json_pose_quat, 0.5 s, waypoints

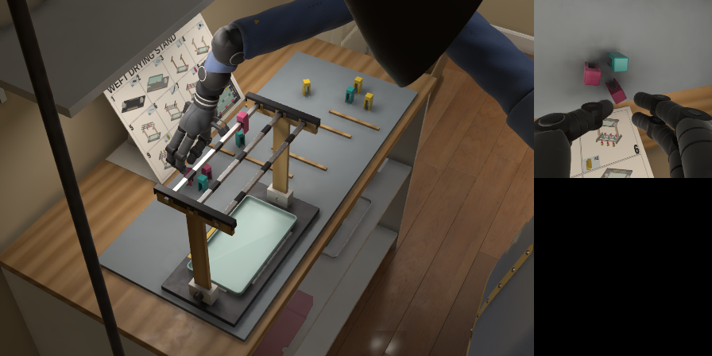R 960 -169 87, 23 27 -93, 18 93 32, 26, tips 0 -25 176, 15 24 178, -15 23 178. Base. Camera 248 908 1318, 29 -64 -71, -91 -41 0
{"arm": {"position": [0.960, -0.169, 0.087], "rotation": [0.101, 0.107, 0.977, 0.151], "gripper": 0.026, "thumb": [0.000, -0.025, 0.176], "index": [0.015, 0.024, 0.178], "middle": [-0.015, 0.023, 0.178]}, "base": [0.000, 0.000, 0.000]}

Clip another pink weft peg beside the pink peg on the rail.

{"arm": {"position": [0.958, -0.169, 0.059], "gripper": 0.025, "thumb": [0.000, -0.025, 0.177]}}
